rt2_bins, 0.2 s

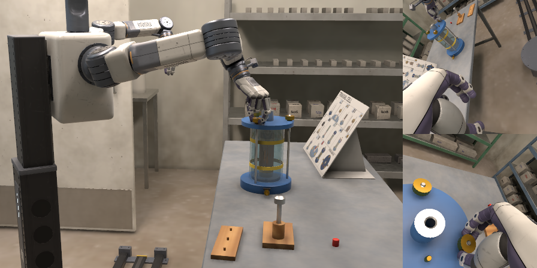R 546 -286 251, 1 1 -100, 31 -95 0, 22, tips 15 27 124, 24 64 126, 6 64 125, -10 43 56, -22 42 51. L 565 457 332, 0 0 -100, 11 99 0, 39, tips 15 -20 125, 23 -73 125, 7 -74 125, -10 -40 66, -21 -39 59. Base. Camera -369 -1624 577, 46 86 -23, 88 -47 0

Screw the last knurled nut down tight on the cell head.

0 129 128 128 129 128 48 235 128 128 128 128 128 128 128 128 128 128 128 128 128 128 128 128 128 128 128 128 128 152 128 128 128 128 128 128 128 128 128 128 128 128 128 128 128 128 128 128
